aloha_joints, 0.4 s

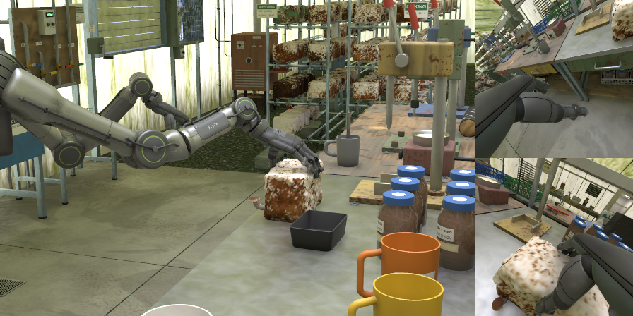R joints 57 4 52 -20 -69 57, 926 -200 118, 25 7 -97, 77 -62 15, 114, tips 19 -8 147, 23 137 143, 3 125 149, -16 124 144, -33 126 120. L joints 37 15 100 12 -99 12, 728 267 133, 0 0 -100, -100 0 0, 96, tips 77 -31 142, 28 -145 138, 5 -145 146, -16 -137 141, -35 -126 121. Torso joints 754. Camera -65 -1944 631, 41 88 -23, 91 -42 -2
[0.645, 0.267, 1.750, 0.206, -1.723, 0.215, 0.84, 0.077, -0.031, 0.142, 0.028, -0.145, 0.138, 0.005, -0.145, 0.146, -0.016, -0.137, 0.141, -0.035, -0.126, 0.121, 1.003, 0.076, 0.907, -0.342, -1.212, 1.001, 1.00, 0.019, -0.008, 0.147, 0.023, 0.137, 0.143, 0.003, 0.125, 0.149, -0.016, 0.124, 0.144, -0.033, 0.126, 0.120, 0.754]

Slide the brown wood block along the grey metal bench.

[0.646, 0.267, 1.747, 0.207, -1.720, 0.214, 0.30, 0.069, -0.123, 0.089, 0.032, -0.170, 0.116, 0.005, -0.182, 0.121, -0.021, -0.171, 0.118, -0.047, -0.145, 0.103, 1.022, 0.086, 0.870, -0.303, -1.207, 0.986, 0.92, 0.013, 0.033, 0.146, 0.024, 0.093, 0.154, 0.005, 0.105, 0.150, -0.014, 0.115, 0.146, -0.032, 0.123, 0.122, 0.754]
